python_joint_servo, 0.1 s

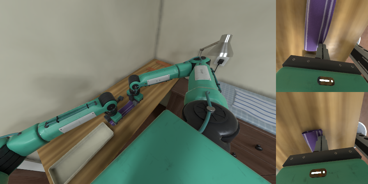R joints 78 71 -95 126 -104 79 -41, 437 -335 842, 1 0 -100, -99 -12 -1, 2. L joints 73 -1 -91 99 73 -92 17, 414 -146 843, 0 0 -100, -99 -13 0, 2. Torso joints 602. Base. Head -43 45. Camera 114 -59 1395, 51 -49 -71, -69 -73 0
right.servo_j([1.358, 1.244, -1.663, 2.197, -1.816, 1.372, -0.713])
right.gripper.move(0.002)
left.servo_j([1.274, -0.015, -1.582, 1.724, 1.273, -1.609, 0.293])
left.gripper.move(0.002)
torso.move(0.602)
base.move(0.000, 0.000, 0.000)
head.move(-0.758, 0.784)

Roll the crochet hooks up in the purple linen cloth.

right.servo_j([1.358, 1.244, -1.662, 2.196, -1.814, 1.371, -0.715])
right.gripper.move(0.018)
left.servo_j([1.274, -0.016, -1.582, 1.722, 1.275, -1.610, 0.292])
left.gripper.move(0.018)
head.move(-0.756, 0.784)
